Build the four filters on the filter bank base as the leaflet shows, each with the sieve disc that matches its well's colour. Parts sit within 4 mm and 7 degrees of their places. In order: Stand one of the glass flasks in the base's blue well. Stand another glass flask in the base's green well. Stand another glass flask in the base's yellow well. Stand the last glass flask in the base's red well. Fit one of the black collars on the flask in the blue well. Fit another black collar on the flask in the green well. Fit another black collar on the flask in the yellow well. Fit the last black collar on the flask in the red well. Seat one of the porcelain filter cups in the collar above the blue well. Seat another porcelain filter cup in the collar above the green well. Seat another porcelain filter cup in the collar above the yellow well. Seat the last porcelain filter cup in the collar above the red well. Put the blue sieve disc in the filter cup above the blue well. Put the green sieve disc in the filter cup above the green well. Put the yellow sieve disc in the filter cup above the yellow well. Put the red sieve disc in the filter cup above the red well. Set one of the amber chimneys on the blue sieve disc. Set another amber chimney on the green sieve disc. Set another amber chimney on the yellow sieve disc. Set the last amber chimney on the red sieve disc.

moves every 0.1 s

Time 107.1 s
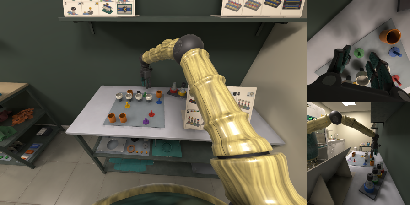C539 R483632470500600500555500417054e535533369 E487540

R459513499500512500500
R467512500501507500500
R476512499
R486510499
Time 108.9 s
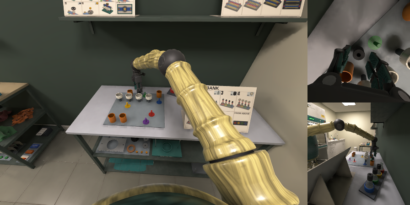C539 R467643470500600500545500411054e522545370 E487540

R501522500
R500517500
R500510500
R500504500
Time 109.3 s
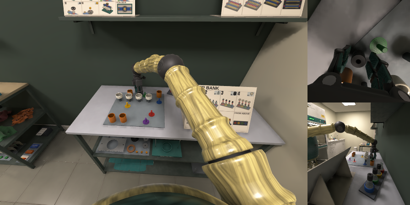C539 R468651470500600500545500411054e521550371 E487540

hold
R500500499
hold
R500500500500500500473
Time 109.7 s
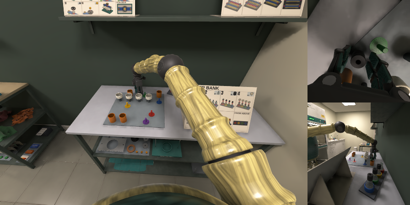C539 R468651470500600500545500411054e521550371 E487540

R500499500
hold
hold
R500498500
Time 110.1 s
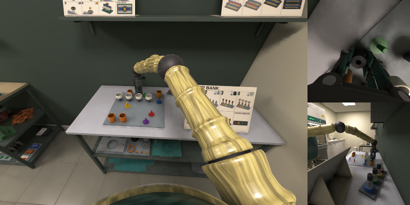C539 R468651470500600500545500411034e521550371 E487540

R500491500
R501482500500500500492
R503470500e507482498
R508462500e511477498
